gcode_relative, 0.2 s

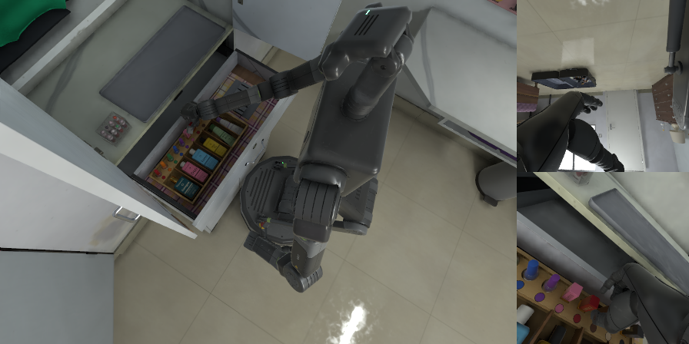R 542 -96 653, 0 -1 -100, 97 -25 0, 19, tips 15 23 124, 15 71 126, 7 44 73, -10 40 64, -21 39 59. L -105 311 616, -92 -21 34, 40 -45 80, 96, tips 15 12 123, 21 -106 124, 4 -106 125, -13 -107 122, -28 -104 102. Base. Camera 159 400 1815, 2 -30 -95, -95 -30 7

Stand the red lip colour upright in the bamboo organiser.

T1 G91 G1 X-25.8 Y7.3 Z26.8 A0.0 B0.0 C0.0 S37.8
T1 M100 (thumb) -0.1 -8.8 0.0
T1 M100 (index) 0.0 9.0 0.0
T1 M100 (ring) 0.0 0.0 1.3
